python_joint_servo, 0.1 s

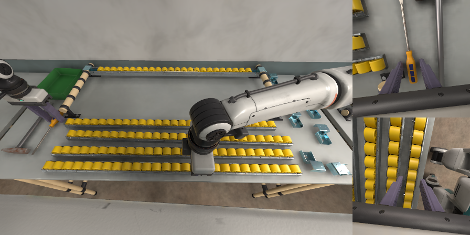R joints 87 22 -102 126 80 -81 13, 287 -50 62, 0 0 -100, -100 -3 0, 47. L joints 75 67 -91 61 92 -74 -5, 472 566 15, 0 0 -100, -1 100 0, 45. Torso joints 386. Base. Head 3 54. Camera 143 4 525, 58 3 -81, 5 -100 0
right.servo_j([1.521, 0.387, -1.783, 2.196, 1.401, -1.412, 0.222])
right.gripper.move(0.047)
left.servo_j([1.311, 1.166, -1.587, 1.072, 1.605, -1.297, -0.087])
left.gripper.move(0.045)
torso.move(0.386)
base.move(0.000, 0.000, 0.000)
head.move(0.050, 0.949)

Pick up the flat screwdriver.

left.gripper.move(0.013)
head.move(0.052, 0.949)
